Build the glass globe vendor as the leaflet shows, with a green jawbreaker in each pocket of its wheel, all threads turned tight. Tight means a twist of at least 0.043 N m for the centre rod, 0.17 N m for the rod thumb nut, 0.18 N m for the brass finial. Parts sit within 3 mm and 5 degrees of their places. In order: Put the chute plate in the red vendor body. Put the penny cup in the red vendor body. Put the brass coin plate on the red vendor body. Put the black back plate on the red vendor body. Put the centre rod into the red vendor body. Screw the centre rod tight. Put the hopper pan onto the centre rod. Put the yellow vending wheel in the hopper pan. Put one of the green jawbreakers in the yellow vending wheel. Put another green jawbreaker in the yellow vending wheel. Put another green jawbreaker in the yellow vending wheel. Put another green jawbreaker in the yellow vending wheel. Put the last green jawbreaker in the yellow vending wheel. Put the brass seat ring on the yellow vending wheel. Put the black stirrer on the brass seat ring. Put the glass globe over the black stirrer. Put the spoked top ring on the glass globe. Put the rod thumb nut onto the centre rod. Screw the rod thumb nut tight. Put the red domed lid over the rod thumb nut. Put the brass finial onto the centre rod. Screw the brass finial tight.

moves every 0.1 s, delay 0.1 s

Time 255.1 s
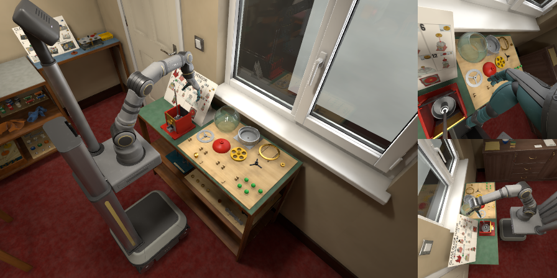C547 R473709524452587508582548470081t513489603i517589604m503590605e430649461

R509523509527466522500e522513498
R515521510532466516500e523514497
R522518509535468510500e523515495
R530516508538471503500e523516494
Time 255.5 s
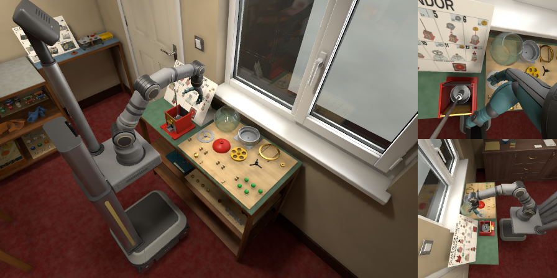C547 R475716527429570507570569517081t513489603i517589604m503590605e437653461

R538515505540475497500e523517493
R545515502540479489500e522517492
R552515497539483483500e522518491
R558516492536488476500e521518490
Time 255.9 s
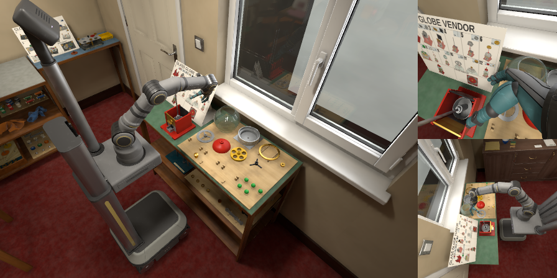C547 R486721529428568517561549562081t513489603i517589604m503590605e444659459

R564517487532492471500e520519490
R567519481527496467500e518518489
R569520475522500465500e517518489
R569521468516503464500e516518488
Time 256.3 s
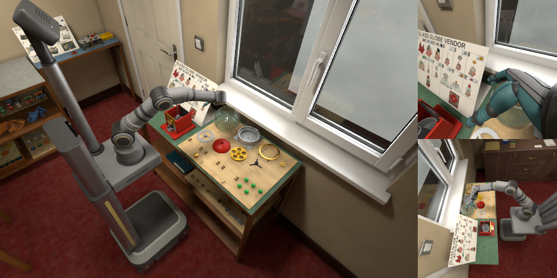C547 R507726526448578536562506578081t513489603i517589604m503590605e450665455

R567521463511506464500e514517488
R563522459506508465500e512516489
R559521457501509467500e511515489
R554520456498509469500e510514490
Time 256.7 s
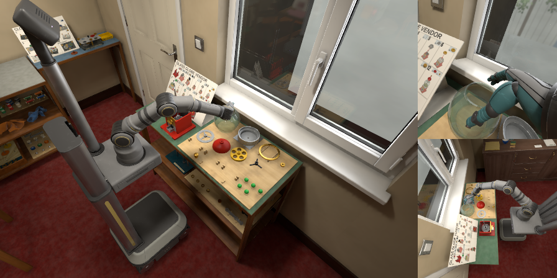C547 R529733515483586548562472573081t513489603i517589604m503590605e454670452

R548519456495509473500e509513491
R541518458494509477500e507511492
R534516461493508480500e506510493
R527514466493507484500e505508494
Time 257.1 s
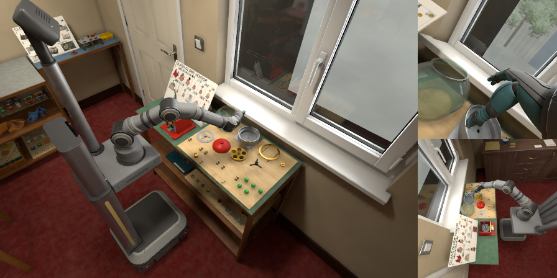C547 R544739501513589544559457569081t513489603i517589604m503590605e457674449

R521511472494506487500e503506495
R515508479495504491500
R509505486496503494500
hold
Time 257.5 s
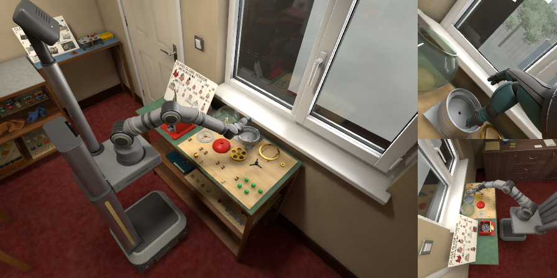C547 R552743492527589537557454568081t513489603i517589604m503590605e458676448

R502501497
hold
hold
hold
hold
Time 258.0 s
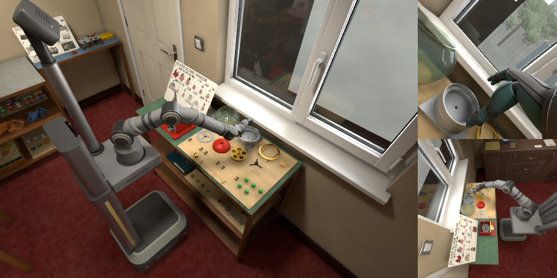C547 R552744491529589535557454568081t513489603i517589604m503590605e458676448

hold
R499499501
hold
R499499501
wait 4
R500505500t500510501i500491501m500495500
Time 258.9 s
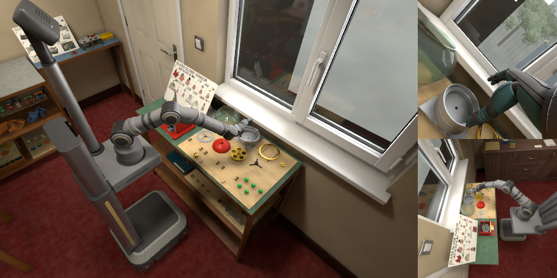C547 R552743491529589535557454568081t513489603i517589604m503590605e458676448

R500512500t500516501i500485501m500489500
R500523500t500516501i500486501m500488500
R499532500t500514500i500488500m500488500
R499532500t500513500i500488500m500488500
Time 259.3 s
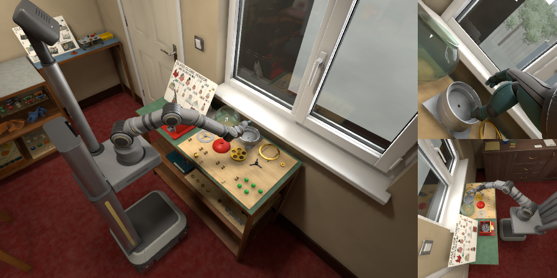C547 R552751491529589535557454568052t513509604i517571605m503575605e459679447

R499527500t500511500i500489500m500488500
R500517500t500504500i500495500m500488500
Rt500503500i500496500m500495500
Rt500502500m500495500
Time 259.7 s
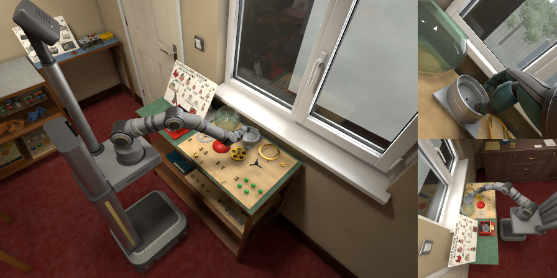C547 R552756491529589535557454568035t513516604i517563605m503563605e461683447

Rt500508499i500493499m500498499
Rt499500500i500499500m500498500
Rt500506499i500496499m500497499
Rt500498500i500502500m500499500
hold
Rt500497501
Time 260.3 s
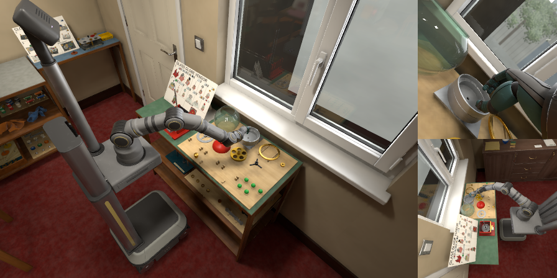C547 R552756491529589535557454568028t513519604i517560605m503560605e461684447

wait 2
R500504500
R500510500
R500519500501499500500
R500526500
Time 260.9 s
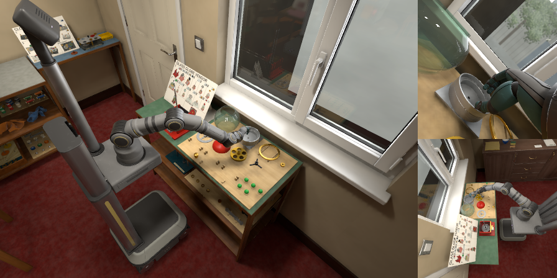C547 R552759491529589536556454568030t513518605i517560605m503560605e462686447

R500530500
R500530500
R500528500
R500523500
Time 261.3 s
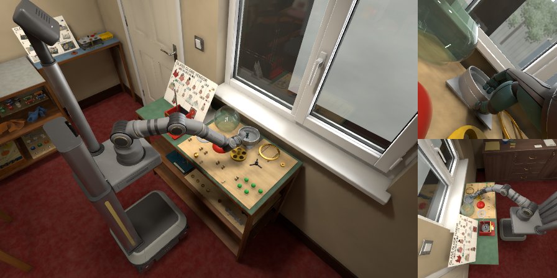C547 R552768491529588536556453569030t513518605i517560605m503560605e463693446

R500517500
R500510500
hold
hold
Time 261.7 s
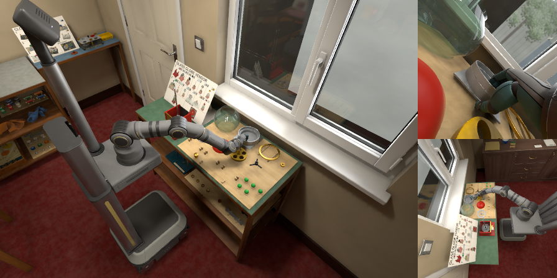C547 R552772491529588536556453568029t513518605i517560605m503560605e464697446

hold
Rt500506500i500496501m500496501
hold
Rt500506500i500495500m500495500
Rt500500499i500493500m500494500
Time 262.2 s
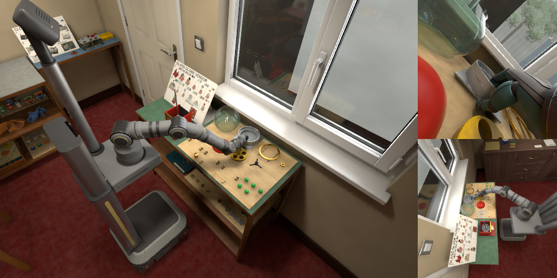C547 R552773491529588536556453568021t513522605i517556606m503556606e464697446

Rt500499500i500493500m500494500
Ri500494500m500494500
Ri500493500m500494500
Rt500502499i500497499m500498499
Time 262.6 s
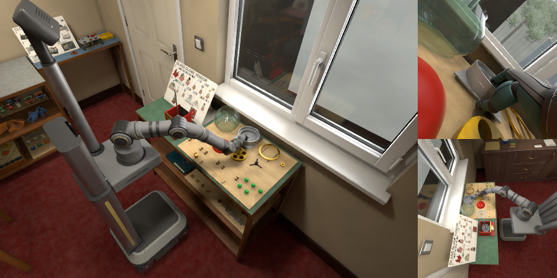C547 R552772491529588536556453568017t513520605i517550606m503550606e464697446

Rt500510498i500493497m500498498
Rt501518495i500489495m501496497
Rt502522493i499486494m501493497
hold
R500499500
R500497500
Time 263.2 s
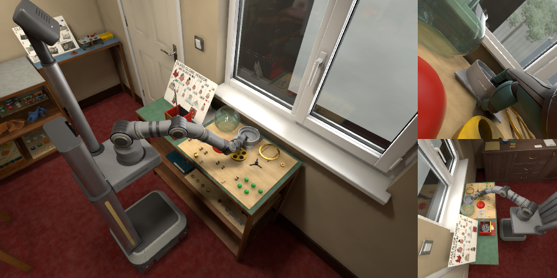C547 R552773491529589536556454569013t513524604i517549605m504550605e464697447

R500492500
R500486500
R499477499502500498500
R498470498505500496500
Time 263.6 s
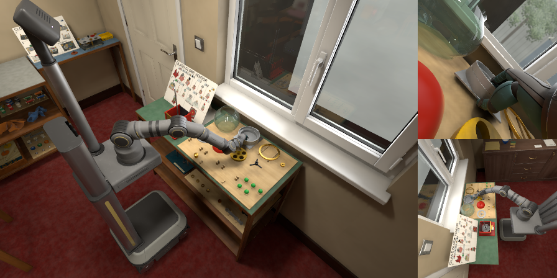C547 R552770491529589536556454569014t513523604i517550605m504550606e463694446

R493463493507500495500
R487453487507500494500
R482446483506500495500m500491496
R478440482
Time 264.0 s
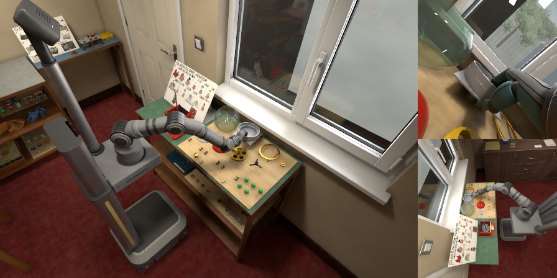C547 R549757488534585541554447565014t512523604i517549605m504551606e461683442

R477437485
R477434489
R477432495
R477432500
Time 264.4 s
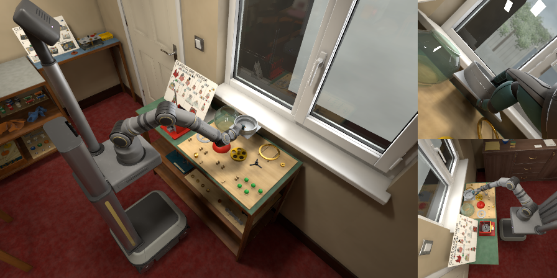C547 R542738484535584542553446565014t512523604i517549605m504550606e452666440

R475433503
R473434505
R473434506
R476435505
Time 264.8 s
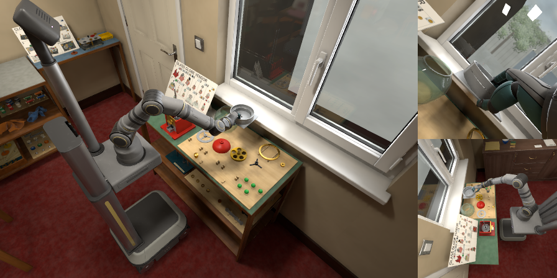C547 R534717486534584542553446565014t512523604i517549605m504550606e439652441

R481442503
R487454502
R493468501
hold
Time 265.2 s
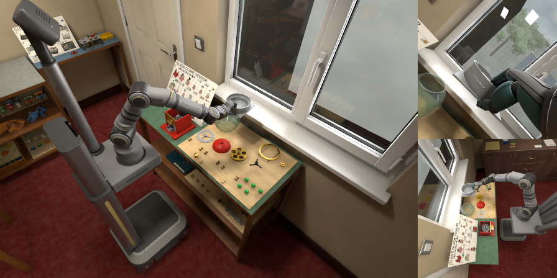C547 R529702487534584542553446565014t512523604i517549605m504550606e430646442

hold
hold
Rt504520494m500491495
R499497499502500499500
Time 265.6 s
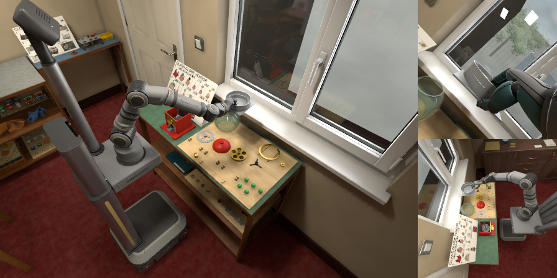C547 R529700487534584542553446565014t512523604i517549605m504550606e429646442

hold
hold
hold
R500498500
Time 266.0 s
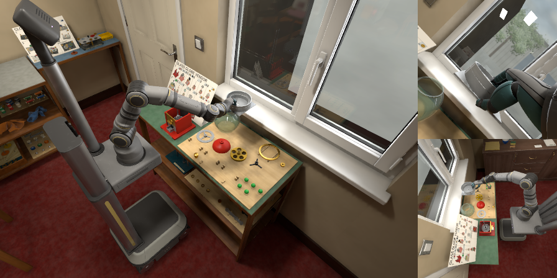C547 R529700486534584543553445565014t514523604i516549605m503550606e429646442

hold
B501497500
B502489500
B504477500
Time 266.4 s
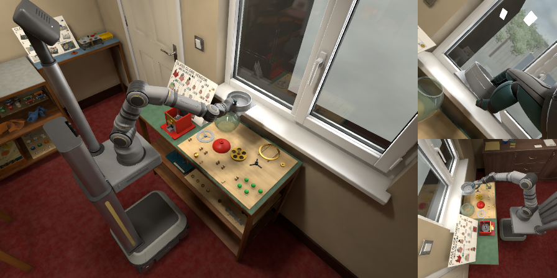C547 R530700486534584543553445565014t514523604i516549605m503550606e431646441

B507465499
B509455499
Rt501520493 B510447500
B511441500
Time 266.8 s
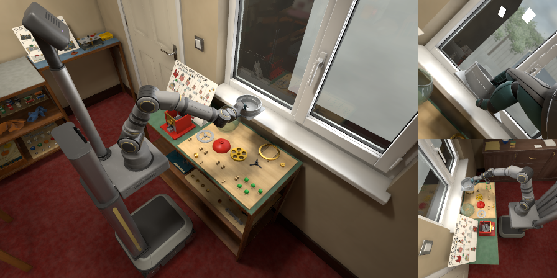C547 R546700474534584543553445565014t514523604i516549605m503550606e446646430

B512438499
B513436499
B512438499
B511442499
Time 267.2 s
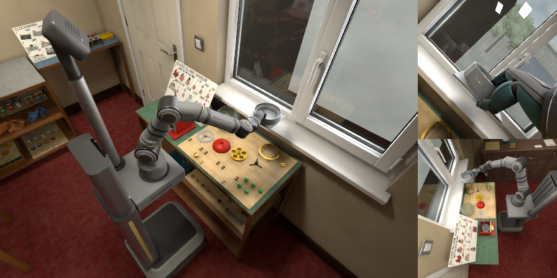C547 R569701457534584543553445564014t512523604i516549605m503550606e469646414

B510448500
B509456500
B507467500
B504479500
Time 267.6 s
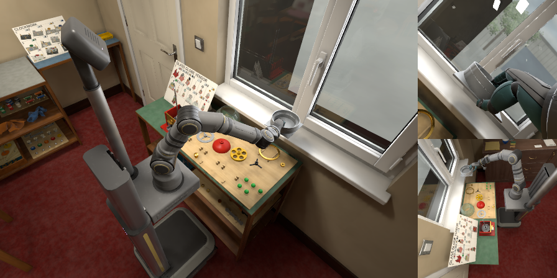C547 R586701445534584543554445564014t513523604i516549605m503550606e484646402

B501490500
hold
hold
hold
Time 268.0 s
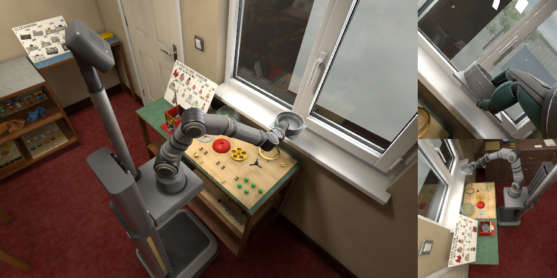C547 R586700444534584543553445564014t513523604i516549605m503550606e486646400

hold
hold
hold
R496495507
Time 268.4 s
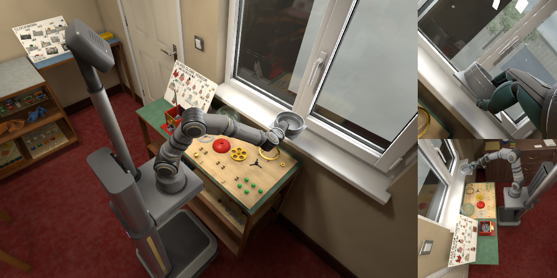C547 R586700444534584543553445564014t513523604i516549605m503550606e486646400

R492490517
R485481533
R479472548
R473464558
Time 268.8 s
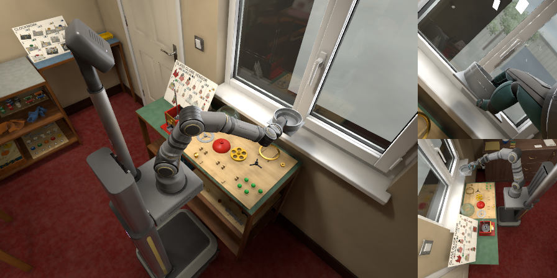C547 R583696453534584543553445564014t513523604i516549605m503550606e483644402

R469458563
R466454563
R464452562
R461452560
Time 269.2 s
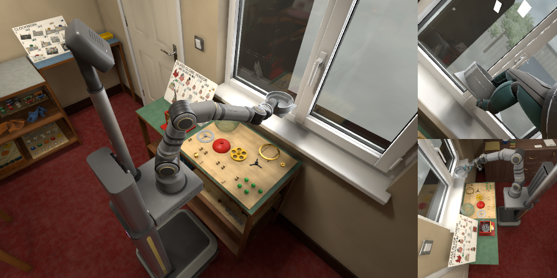C547 R571682475534584542554446565014t512523604i516549605m503550606e474641406

R458454559
R454459559
R450464559
R448472560
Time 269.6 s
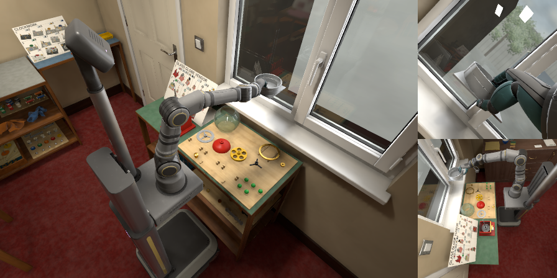C547 R559672492534584542554446565014t512523604i516549605m503550606e468639408

R446479559
R445486558
R444492557t502520494i501487495m500491494
R442497557
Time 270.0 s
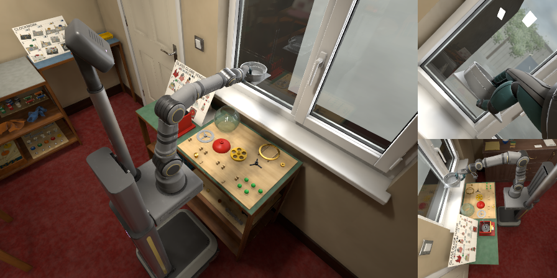C547 R542667510534584541554446565014t512523604i517549605m503550606e465639411

R440502556
R438506555503500498500e489504525
R436507552t503520494i498489496m501491495
R432507549
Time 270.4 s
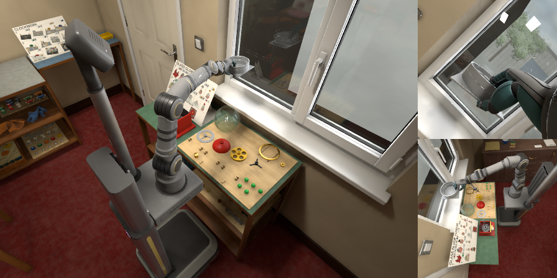C547 R523670528534584542554446565015t512522604i519549605m503550605e462640418

R429507545
R427507539t504520494i499487495
R424507533
R421506524
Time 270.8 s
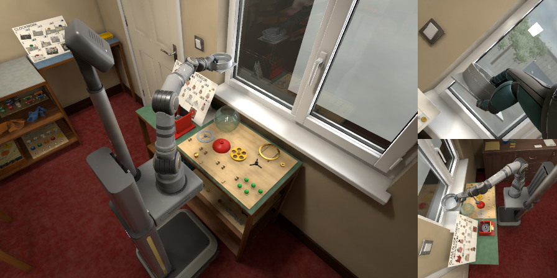C547 R500673542535583543553445564015t512522604i518549606m503550605e458643426

R418506515
R418506503
R418505491
R422505477
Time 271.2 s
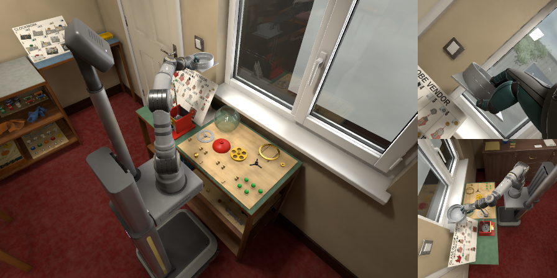C547 R474676545535583543553445564015t513522604i518549606m503550605e452644428

R425505466
R432505455
R439505447
R451508447
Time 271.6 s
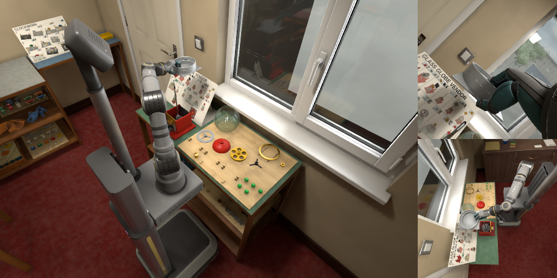C547 R449679531535583544553444564015t513522604i518549606m503550605e448641421

R464511454
R479512467
R490511481
R497508491
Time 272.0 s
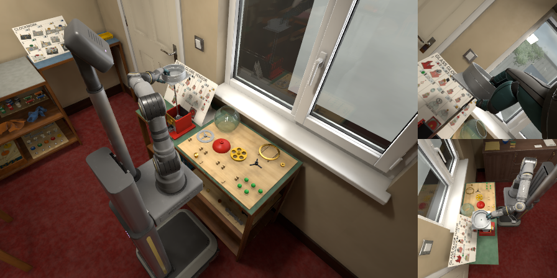C547 R441682522535583544553444564015t513522604i518549606m503550605e449640415

hold
hold
hold
hold
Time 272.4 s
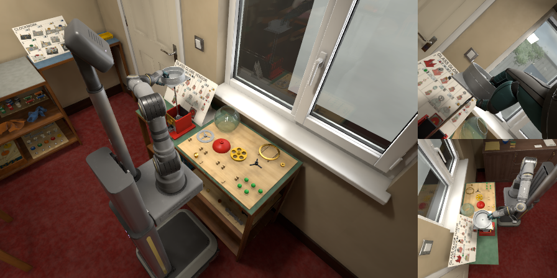C547 R441684521535583543553444564015t513522604i518549606m503550605e449640415

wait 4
R502497498
hold
hold
R502497499
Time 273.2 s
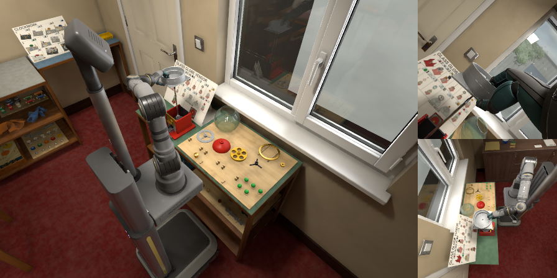C547 R441684521535583543553444564015t513522604i518549606m503550605e449640415

hold
hold
R501498499502500500500
R501498498503501501500
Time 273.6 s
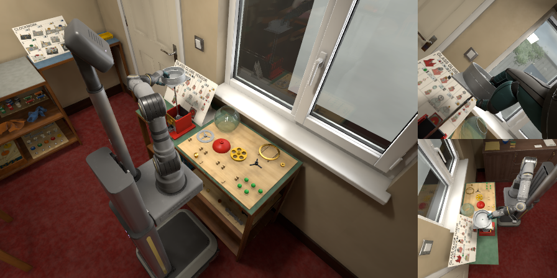C547 R441684521535583543553444564015t513522604i518549606m503550605e449640415

R501499498504501501500
R502499498505502502500
R502499499505502502500
R502499499
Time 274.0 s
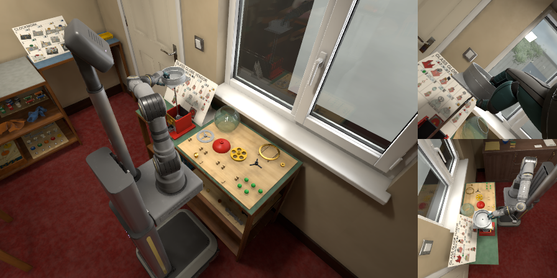C547 R441684521534582546556443561015t513522604i518549606m503550605e449639414

R501499499503501501500
hold
hold
hold
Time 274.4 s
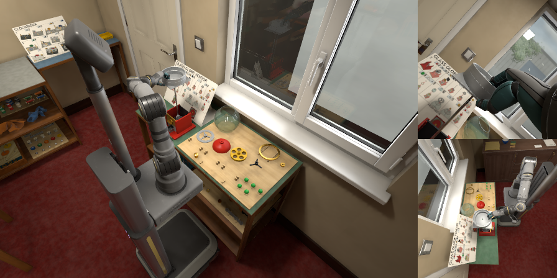C547 R441684521533582547557443559015t513522604i518549606m503550605e449640414

R501498499501500499500
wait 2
R502498499501499499500
hold
R502500499501498499500
R501502499501497499500
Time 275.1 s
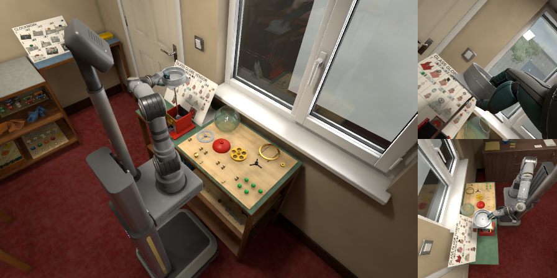C547 R441684521533582547556443560015t513522604i518549606m503550605e449639414

R501505499
R501507499
R501506499
R501504499
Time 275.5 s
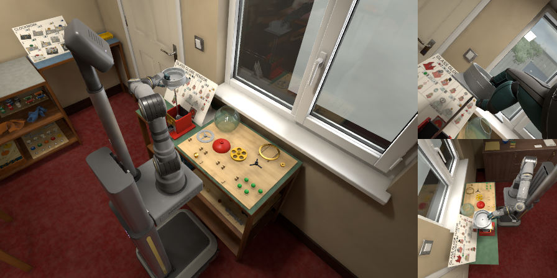C547 R441687521532582548555443561015t514522604i518549606m503550605e449639414

hold
hold
hold
hold
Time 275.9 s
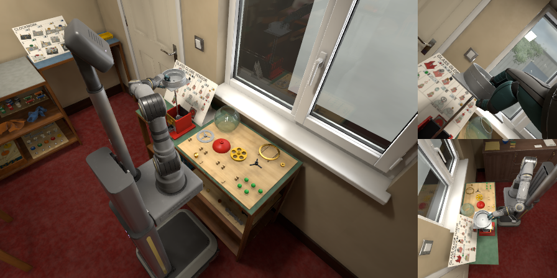C547 R441688521532582548554443561015t514522604i518549606m503550605e449639414

R501498499
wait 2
R501501499
R501505499
R501513499
R500520499501499500500
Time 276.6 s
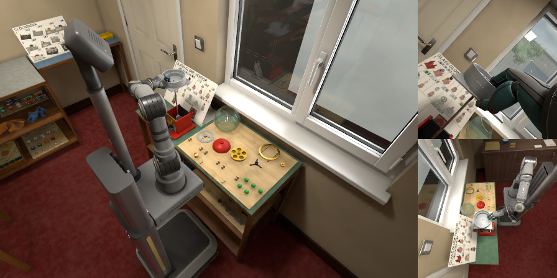C547 R441690521532582548555443561015t514522604i518549606m503549605e449640415

R500528499
R500535499
R501539499
R501541499
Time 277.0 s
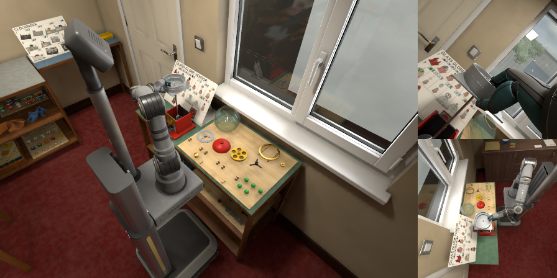C547 R441700521531582549554443562014t514522604i518549605m503549605e447641418

R502542499t501520494m500493497
R502544499i499488495m500493497
R502550499t500517494i499486494m501493498e485512522
R504561501
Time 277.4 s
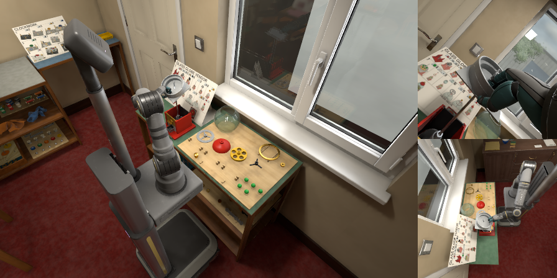C547 R440706520532579552554439559009t515532602i518553606m503553605e445642422

R501500505501500500500t500510496
hold
R501500504500500500500
hold
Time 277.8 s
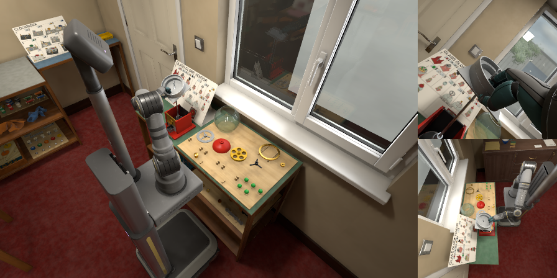C547 R440706521532578554553438558009t515530602i518552606m504552606e445642422

hold
R501502501498500500500
R501501501497500501500t500514495i499485495m500492497
R502500501495500502500
